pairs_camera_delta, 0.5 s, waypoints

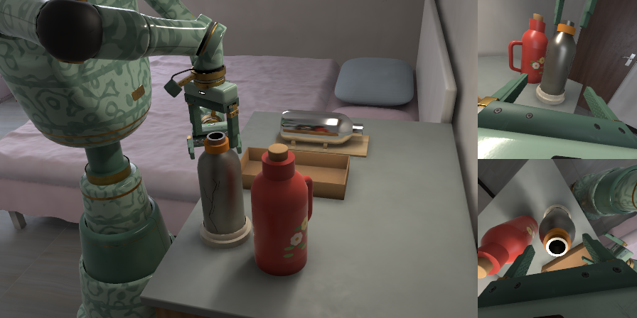R -51 -51 1003, 6 86 51, -76 -28 58, 94. L -60 -20 1209, 13 51 -85, -99 12 -8, 110. Base. Camera 729, -7 -86 -51

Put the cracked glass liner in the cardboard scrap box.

R: position x=+1 y=+18 z=+11 rotation rx=+0.1 ry=+0.2 rz=-0.2 | L: position x=+0 y=+0 z=+0
